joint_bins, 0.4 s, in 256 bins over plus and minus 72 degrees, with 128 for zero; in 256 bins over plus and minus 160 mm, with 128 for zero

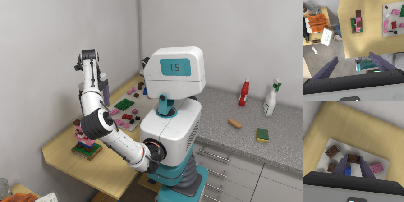R joints 104 57 -122 40 -87 73 61, 523 -698 30, 7 -33 -94, -98 -21 0, 46. L joints 161 30 -117 87 148 -109 51, 331 173 379, 0 0 -100, 0 -100 0, 128. Torso joints 341. Base. Camera -286 838 1004, 39 -74 -55, -89 -46 0

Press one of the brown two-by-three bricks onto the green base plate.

137 128 136 137 129 129 85 73 128 128 128 128 128 128 128 255 128 128 128 128
